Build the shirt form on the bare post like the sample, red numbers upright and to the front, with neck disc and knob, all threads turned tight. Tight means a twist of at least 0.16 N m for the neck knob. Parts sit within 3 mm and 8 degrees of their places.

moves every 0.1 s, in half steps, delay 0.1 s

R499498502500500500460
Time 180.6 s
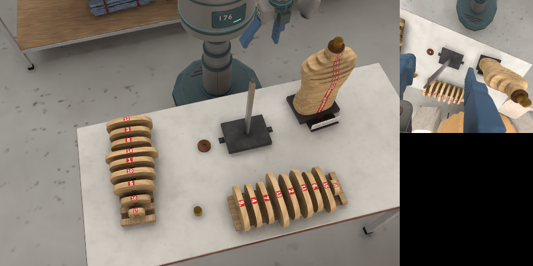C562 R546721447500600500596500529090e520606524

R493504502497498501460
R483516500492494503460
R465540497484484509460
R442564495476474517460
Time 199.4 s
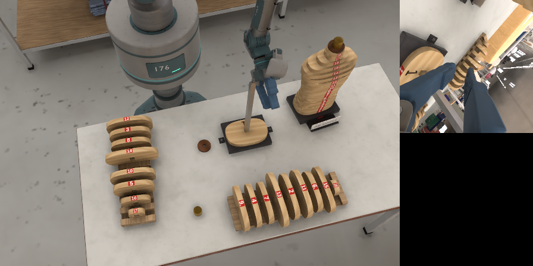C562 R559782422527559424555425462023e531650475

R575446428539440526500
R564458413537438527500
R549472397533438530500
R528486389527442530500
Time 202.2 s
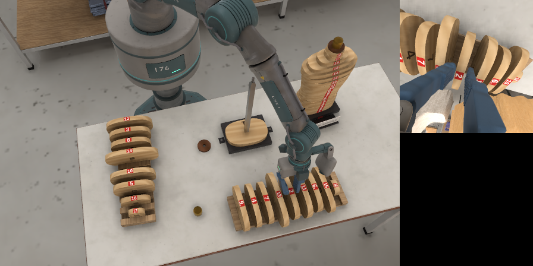C562 R564797352505597475598500522023e511676426

R498514499
hold
hold
R497496501
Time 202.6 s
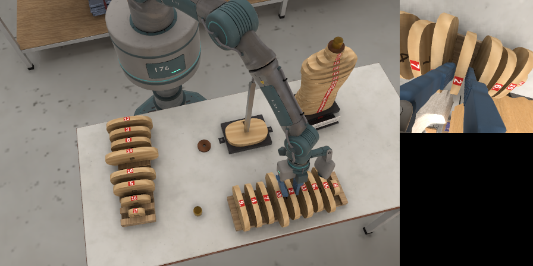C562 R564799351505597475598500522023e511678425

hold
R497496501500500500477
R496496500
hold
R493496502
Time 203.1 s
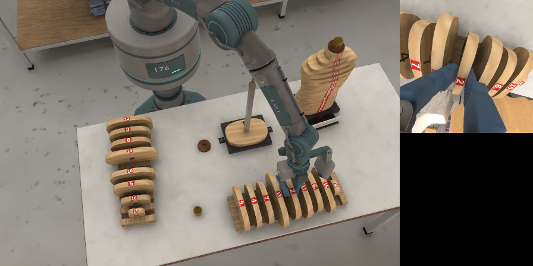C562 R563799351505597475598501522018e511678425

hold
R496496500
R496496500
hold
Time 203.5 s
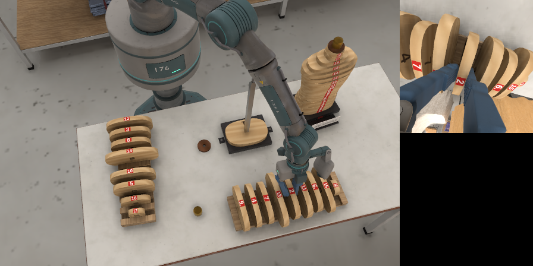C562 R563799351505597475598500522017e511678425

R496494500
R496478500
R497456501
R499420502
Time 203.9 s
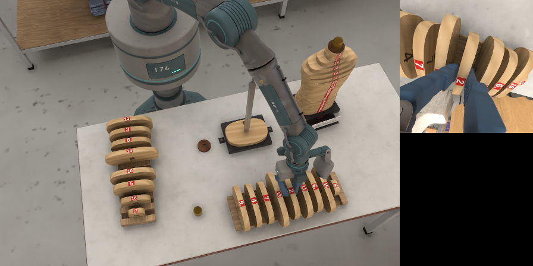C562 R563795351505597475598500522017e510674426

R499394504501500498500
R497376507500502494500
R496378516499506487500
R498384532498512473500
